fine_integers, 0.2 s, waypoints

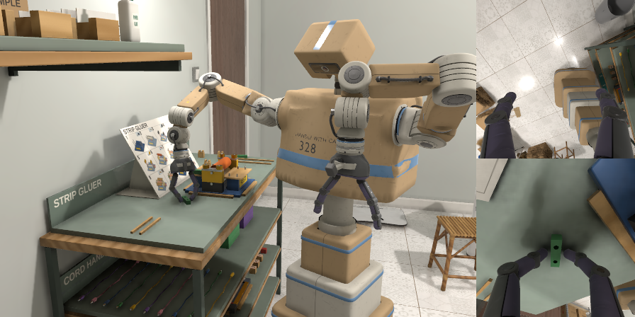R 240 -499 836, 11 24 -97, -91 41 0, 25, tips 0 -21 146, 0 20 146. L 391 220 995, 0 0 -100, 0 -100 0, 126, tips 0 75 146, 0 -74 147. Base. Camera 1228 627 1354, -73 -64 -24, -66 75 -1
24017,-49942,83566,-15764,24503,2059,2485,0,-2098,14581,0,2047,14649,39116,21951,99497,-31415,-8,34,12610,0,7456,14602,0,-7402,14657,0,0,0

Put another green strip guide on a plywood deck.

24011,-49944,83565,-15763,24505,2069,1807,0,-1704,14581,0,1573,14648,39110,21941,99500,-31422,-9,57,12610,0,7456,14602,0,-7402,14656,-12,-6,-1
